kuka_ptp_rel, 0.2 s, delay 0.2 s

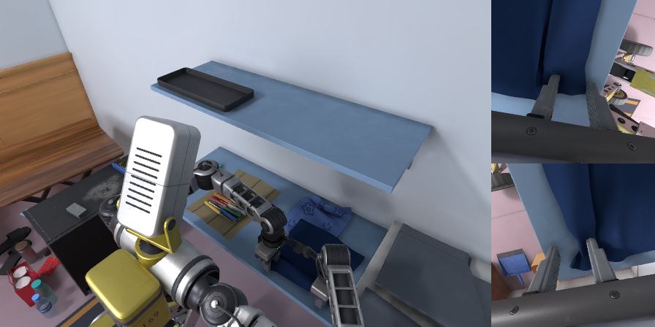R joints 115 91 -109 128 -86 95 -52, 305 -360 21, 0 1 -100, 100 -1 0, 36. L joints 96 -17 -90 81 95 -89 8, 304 -174 19, 0 0 -100, -100 1 0, 36. Torso joints 187. Base. Camera -152 -477 873, 59 51 -63, 64 -76 -3

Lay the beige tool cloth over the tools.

R: PTP_REL {A1 1.40, A2 -1.05, A3 2.43, A4 -0.69, A5 2.66, A6 2.80, A7 0.62}
R: GRIP(36.2)
L: PTP_REL {A1 1.40, A2 0.24, A3 1.82, A4 0.01, A5 1.10, A6 -1.60, A7 -0.01}
L: GRIP(35.8)
